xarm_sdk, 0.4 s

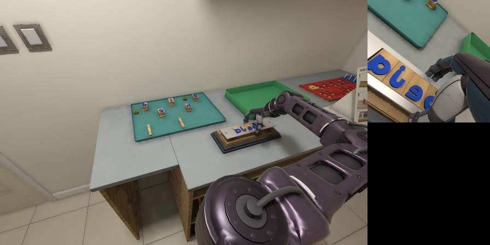R 94 -680 61, 1 10 -99, 76 -65 -5, 59, tips 13 4 104, 20 76 105, 6 75 105, -8 36 47, -18 35 43. Base. Head -59 40. Camera 92 -77 522, 40 -65 -65, -86 -52 0
arm.set_servo_cartesian([94.2, -680.5, 61.2, -176.9, -4.8, 49.5])
arm.set_gripper_position(625)
arm.move_thumb(12.6, 3.7, 104.4)
arm.move_index(20.1, 75.6, 105.4)
arm.move_middle(5.7, 75.4, 105.0)
arm.move_ring(-8.1, 36.5, 46.8)
arm.move_little(-18.3, 35.0, 42.6)
base.move(0.0, 0.0, 0.0)
head.move(-58.9, 40.1)

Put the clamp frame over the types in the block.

arm.set_servo_cartesian([94.7, -681.1, 57.4, -179.5, -5.2, 49.7])
arm.set_gripper_position(471)
arm.move_thumb(12.7, 19.2, 103.8)
arm.move_index(19.6, 68.8, 105.5)
arm.move_middle(5.5, 66.8, 104.2)
arm.move_ring(-8.2, 36.6, 46.5)
arm.move_little(-17.8, 34.3, 43.3)
base.move(-0.1, 0.0, 0.0)
